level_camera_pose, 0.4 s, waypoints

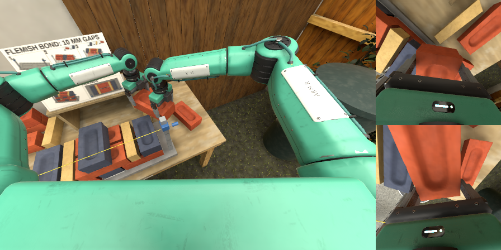R -116 484 425, 1 100 0, 52 0 86, 102. L -254 485 508, 0 100 1, 52 0 86, 102. Base. Head -1 56. Camera 738, 0 83 56, 100 0 0
R471621356501600500552500586102 L436621377500600501552500586102 B500500500 E500500

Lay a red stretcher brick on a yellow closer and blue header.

R456612345500600500509500600092 L416612349501600500509500600092
